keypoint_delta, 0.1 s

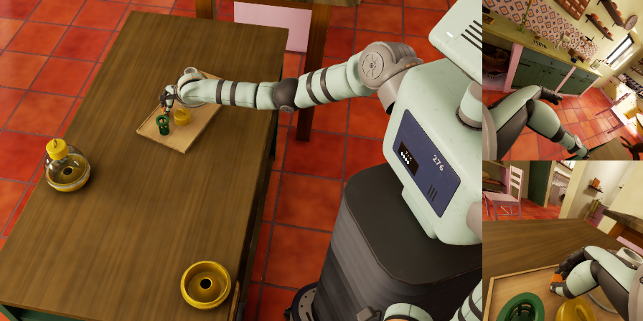R -249 1140 1092, -41 91 -11, -25 0 97, 14, tips 12 24 105, 18 50 106, 3 50 105. L 73 858 241, -87 28 40, 32 -28 91, 81, tips 13 10 103, 18 -89 104, 3 -89 105. Base. Camera 1987, 0 79 61, 100 0 0

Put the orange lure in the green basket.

R500498500496501512503501486t502516495i499490496m500496499 L500500500500500500499500500 B500500500
